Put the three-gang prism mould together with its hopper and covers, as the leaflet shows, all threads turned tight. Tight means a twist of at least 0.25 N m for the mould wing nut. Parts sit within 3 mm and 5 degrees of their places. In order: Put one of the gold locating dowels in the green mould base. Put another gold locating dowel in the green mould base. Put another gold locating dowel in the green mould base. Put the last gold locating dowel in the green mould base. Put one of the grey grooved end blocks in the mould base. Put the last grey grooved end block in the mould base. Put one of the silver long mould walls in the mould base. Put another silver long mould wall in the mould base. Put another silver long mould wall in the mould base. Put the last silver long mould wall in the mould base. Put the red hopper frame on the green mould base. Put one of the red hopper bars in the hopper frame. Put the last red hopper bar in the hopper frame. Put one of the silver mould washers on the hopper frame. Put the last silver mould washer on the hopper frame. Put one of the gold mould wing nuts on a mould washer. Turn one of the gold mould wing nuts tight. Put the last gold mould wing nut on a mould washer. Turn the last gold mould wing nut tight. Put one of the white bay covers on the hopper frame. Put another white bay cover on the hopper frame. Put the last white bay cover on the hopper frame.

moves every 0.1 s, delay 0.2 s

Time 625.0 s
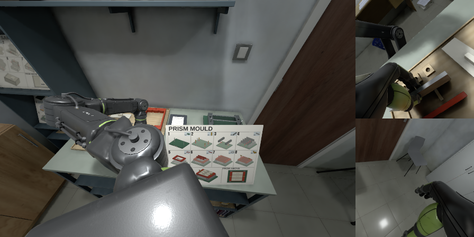C543 R612555173500600500591500542096t515488623i521606624m504606625r487607622l472604602e563552107 L448640357503598520511480597005t514463624i524444626m506443625r490460561l479460555e415558317 E566543

L528468531500485500500
L532476535500482500500m500510495r500499498l500499498
L534481537501481500500
L533481536501481500500e524502528
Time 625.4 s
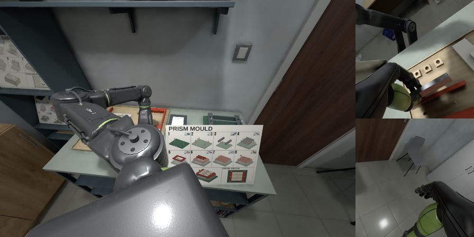C543 R612555173500600500591500542096t515488623i521606624m504606625r487607622l472604602e563552107 L459628371498598519487481597005t514463624i525444626m506443625r491459558l479459553e420557327 E566543

L532480536501481500500r499499499l500499499e526503527
L532479535501482500500
L532480534501482500500
L532481533501481501500t504480492r500499499l500500499
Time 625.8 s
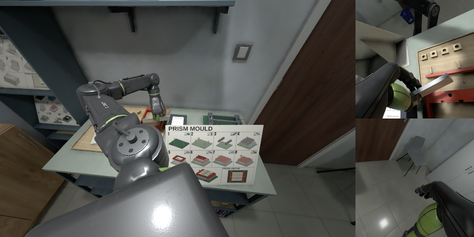C543 R612555173500600500591500542096t515488623i521606624m504606625r487607622l472604602e563552107 L471621386493598518463480591005t514463624i525445626m506443625r490459557l478458552e432557339 E566543

L532482531501481501500
L531483529501482500500
L530484526501482500500
L530485524501481500500
